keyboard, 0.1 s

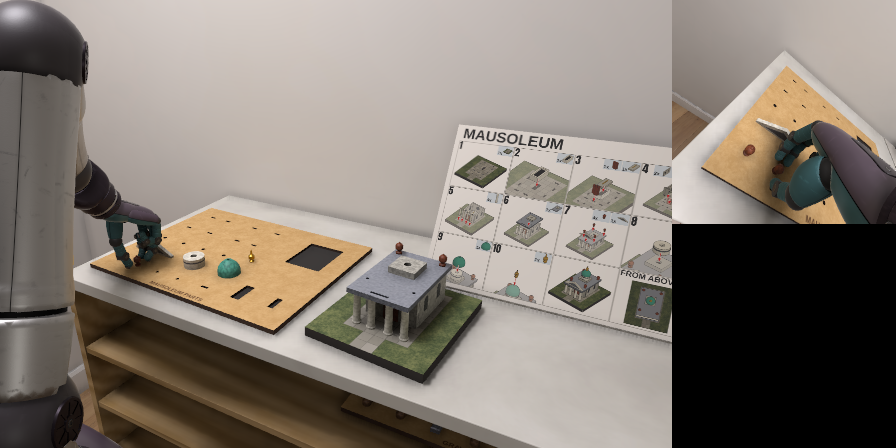R -379 456 897, 0 100 0, 50 0 86, 23, tips 15 28 124, 24 66 125, 7 66 125, -10 40 66, -21 39 60. Base. Camera 486, 0 40 92, 100 0 0

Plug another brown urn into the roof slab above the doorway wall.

> x7 thumb 0 5 0 index 0 -5 0 middle 0 -5 0
